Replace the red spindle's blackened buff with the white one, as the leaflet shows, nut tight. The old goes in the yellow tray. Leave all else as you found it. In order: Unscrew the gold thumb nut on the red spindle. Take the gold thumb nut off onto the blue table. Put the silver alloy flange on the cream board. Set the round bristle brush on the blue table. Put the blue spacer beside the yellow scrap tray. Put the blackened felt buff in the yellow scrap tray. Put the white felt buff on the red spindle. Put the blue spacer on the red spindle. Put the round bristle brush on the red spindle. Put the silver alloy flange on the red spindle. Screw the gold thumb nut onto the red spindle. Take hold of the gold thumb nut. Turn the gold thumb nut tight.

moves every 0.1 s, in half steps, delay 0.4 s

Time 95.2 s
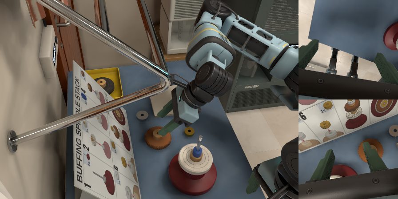C546 R513664387443582499497500600056e556619462 L562637307500600500466500594110e605596245

R503562508500492500500
R502534498
R500512498
R500502500
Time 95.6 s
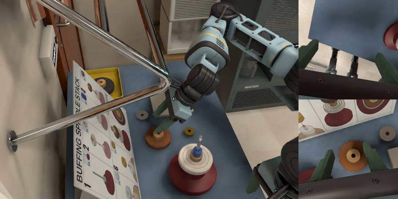C546 R511678399443582494489500599056e569630476 L562637307500600500466500594110e605596245

hold
R500502500
R500518500
R500534500
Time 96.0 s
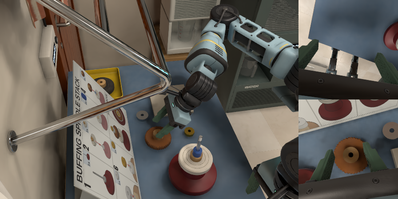C546 R512687400443582492486500599056e570632477 L562637306501600500466500594110e605596245

R500540500
R500536500
R500520500
R500506500
hold
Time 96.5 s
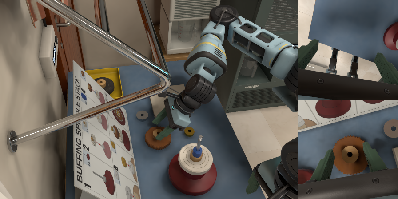C546 R512691400443582492486500599056e570633477 L562637306501600500466500594110e605596245

R500500500500500500460
R500500500500500500460
R500500500500500500460
R500500500500500500462
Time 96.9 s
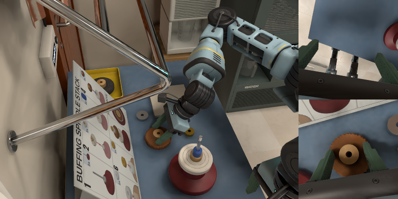C546 R512696400443582492486500599056e569635476 L562637307501600500466500594110e605596245

hold
hold
hold
hold
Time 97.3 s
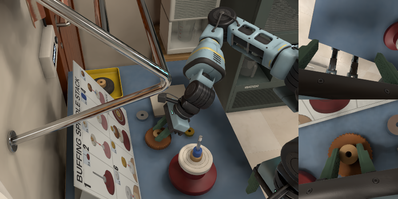C546 R512696400443582492486500599033e569635476 L562637307501600500466500594110e605596245

R500470500500502500500
R502436500500506500500
R504412496500508500500e496472498
R509406489500510500500e491466491
R515404478500510500500e482464482
R524410471500510500500e473462471
R531412461500510500500
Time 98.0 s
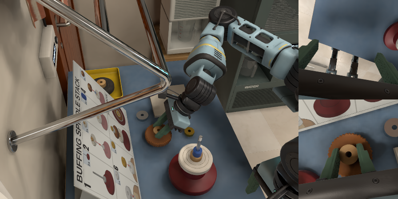C546 R512689400443582493488500599033e570633477 L562637307501600500466500594110e605596245

R533414456500510500500
R536420454500510500500
R538422452500510500500
R541428444500510500500e467434436
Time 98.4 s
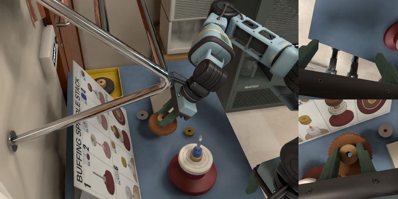C546 R515669396443582497495500600033e566626473 L562638306501600500466500594110e605597245

R545438439500510500500e470432428
R550462435500510500500e471440422
R550484435500510500500
R540498448500506500500
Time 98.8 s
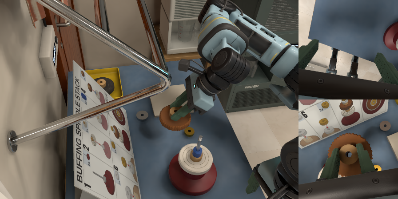C546 R523651387443582501502500600033e559615463 L562637307501600500466500594110e605596245

R526508467500504500500
R514516484
R507522493
R502516496
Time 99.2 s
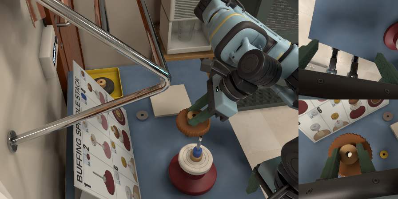C546 R534642373443582506510500600033e552602447 L562637306501600500466500594110e605596245

hold
hold
hold
R500506500
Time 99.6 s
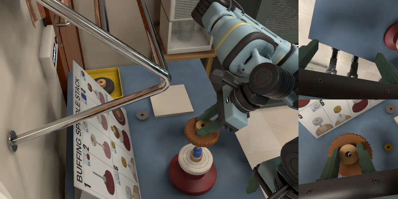C546 R538645369443582507512500599033e550601440 L562637307501600500466500594110e605596245

R500514500
R498522500
R498526500
R500518498
R502508498
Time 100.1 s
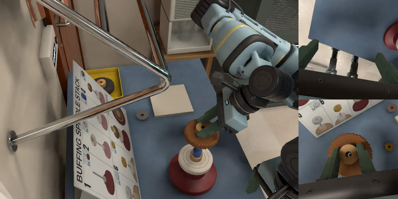C546 R538647368443582507512500599033e549601440 L562637307501600500466500594110e605596245

R502502500
R502504502
R500506502
R500508500
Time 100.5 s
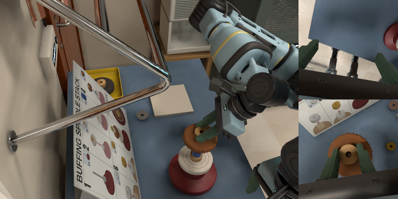C546 R538651368443582507512500599033e548603439 L562637307501600500466500594110e605596245

hold
hold
R500498500e504494504
R500492500e505490505
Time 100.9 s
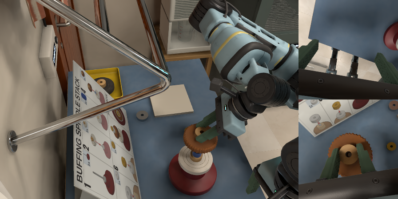C546 R538651368442581507512500599033e548604439 L562637306501600500466500594110e605596245

R500490500
hold
R500498500
hold
hold
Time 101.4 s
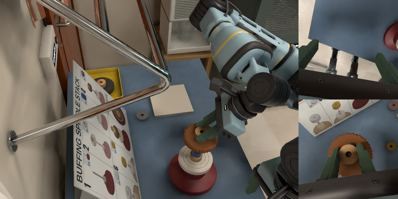C546 R538651368443582507512500599033e549603439 L562638306501600500466500594110e605596245

R500504500
R498510500
R500508500
R502504500
R500502502
R498504502
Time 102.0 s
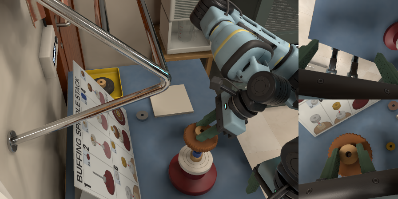C546 R538650368443582507512500599033e549602439 L562637307501600500466500594110e605596245

hold
R500504500
hold
hold
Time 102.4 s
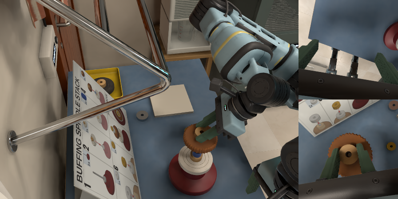C546 R538651368443582507512500599033e549603439 L562637306501600500466500594110e605596245

hold
R500526498
R500552498
R500554500
